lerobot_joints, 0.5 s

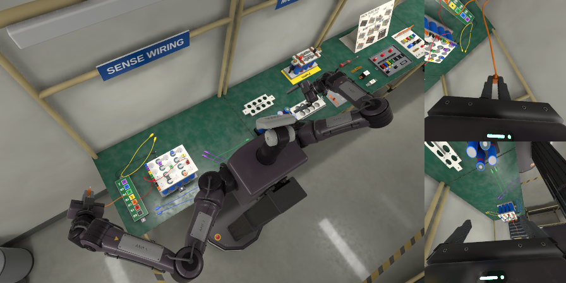R joints 32 146 -62 122 -19 68 46, 267 -418 446, 23 63 -74, -94 34 0, 110. L joints 67 136 -61 94 -49 50 35, 298 645 559, 79 -15 -60, 50 74 46, 11. Torso joints 831. Base. Camera -113 419 1560, 32 -28 -91, -53 -84 7
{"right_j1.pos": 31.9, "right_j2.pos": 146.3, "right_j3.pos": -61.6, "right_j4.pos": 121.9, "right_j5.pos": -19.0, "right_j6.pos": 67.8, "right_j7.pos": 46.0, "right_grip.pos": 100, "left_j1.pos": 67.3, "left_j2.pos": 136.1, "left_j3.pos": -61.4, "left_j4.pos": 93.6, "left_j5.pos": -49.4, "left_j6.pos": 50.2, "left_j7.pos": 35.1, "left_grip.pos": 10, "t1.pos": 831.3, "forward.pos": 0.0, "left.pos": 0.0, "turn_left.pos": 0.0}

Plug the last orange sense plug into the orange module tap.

{"right_j1.pos": 31.9, "right_j2.pos": 146.4, "right_j3.pos": -61.6, "right_j4.pos": 122.0, "right_j5.pos": -19.0, "right_j6.pos": 67.8, "right_j7.pos": 46.0, "right_grip.pos": 100, "left_j1.pos": 66.9, "left_j2.pos": 135.1, "left_j3.pos": -60.8, "left_j4.pos": 93.5, "left_j5.pos": -49.3, "left_j6.pos": 49.9, "left_j7.pos": 35.5, "left_grip.pos": 0, "t1.pos": 831.4, "forward.pos": -2.3, "left.pos": 0.5, "turn_left.pos": 0.4}
